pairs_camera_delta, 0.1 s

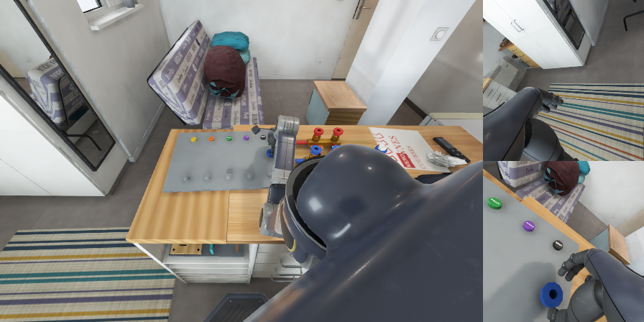R 139 -61 840, 0 67 75, 3 -75 67, 50, tips 15 14 124, 24 79 125, 6 80 125, -10 40 66, -21 40 59. L -509 350 336, 0 67 74, 71 53 -47, 96, tips 15 12 123, 21 -106 124, 4 -106 125, -13 -107 122, -28 -104 102. Base. Head -45 48. Camera 1549, 0 -67 -74

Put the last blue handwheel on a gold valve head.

R: position x=+0 y=+12 z=+13 grip=+1 thumb thumb_x=+0 thumb_y=+0 thumb_z=+0 index index_x=+0 index_y=+0 index_z=+0 middle middle_x=+0 middle_y=+1 middle_z=+0 ring ring_x=+0 ring_y=+0 ring_z=+0 little little_x=+0 little_y=+0 little_z=+0 | L: position x=+0 y=+0 z=+0 rotation rx=-0.1 ry=-0.1 rz=+0.0 | base forward=+0 left=+0 turn_left=+0.0
